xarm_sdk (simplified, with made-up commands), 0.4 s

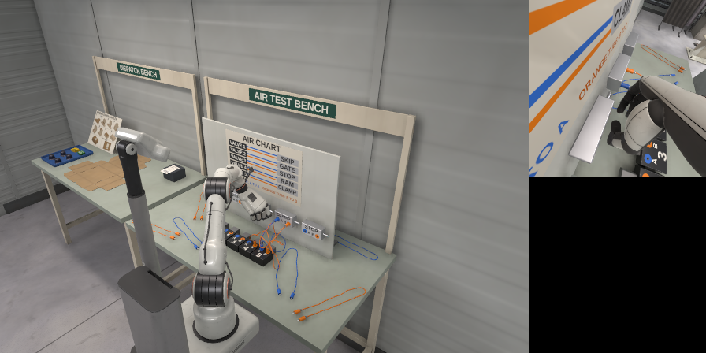R 685 314 982, 35 18 -92, -4 -98 -21, 9, tips 25 45 155, 25 89 156, 9 62 105, -14 57 93, -30 55 85. Base. Camera -537 -763 2063, 67 57 -46, 64 -77 -2
arm.set_servo_cartesian([684.6, 313.6, 981.8, -167.4, -19.4, -6.3])
arm.set_gripper_position(55)
arm.move_thumb(24.7, 45.1, 155.1)
arm.move_index(24.9, 88.7, 156.4)
arm.move_middle(8.8, 61.8, 105.4)
arm.move_ring(-14.2, 57.2, 93.5)
arm.move_little(-30.2, 55.0, 85.0)
base.move(0.0, 0.0, 0.0)

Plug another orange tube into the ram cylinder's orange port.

arm.set_servo_cartesian([684.5, 313.5, 981.9, -167.4, -19.3, -6.4])
arm.set_gripper_position(2)
arm.move_thumb(24.7, 50.8, 154.4)
arm.move_index(25.7, 80.9, 156.6)
arm.move_middle(9.1, 62.3, 106.0)
arm.move_ring(-14.3, 57.2, 93.5)
arm.move_little(-29.7, 55.0, 85.0)
